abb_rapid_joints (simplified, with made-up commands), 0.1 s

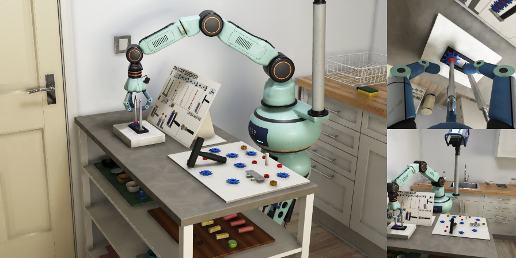R joints 20 47 65 2 62 -110, 593 -215 981, 0 0 -100, 0 100 0, 48, tips 0 -32 133, 27 16 133, -28 16 133. Torso joints 308. Base. Camera 1498 1942 1717, -46 -82 -33, -88 48 1
MoveAbsJ [19.8,46.9,65.4,1.9,62.5,-110.4], v10, fine, tool0;
g_MoveTo 47.5;
Set_thumb [0.0,-31.9,132.7];
Set_index [27.4,15.9,132.7];
Set_middle [-27.5,15.7,132.5];
Set_torso [308.3];
Set_base [0.0,0.0,0.0];

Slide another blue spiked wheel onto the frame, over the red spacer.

MoveAbsJ [19.9,44.4,62.9,1.9,67.6,-110.3], v300, fine, tool0;
g_MoveTo 47.9;
Set_thumb [0.0,-31.9,132.5];
Set_index [27.4,16.1,132.6];
Set_middle [-28.4,15.6,132.7];
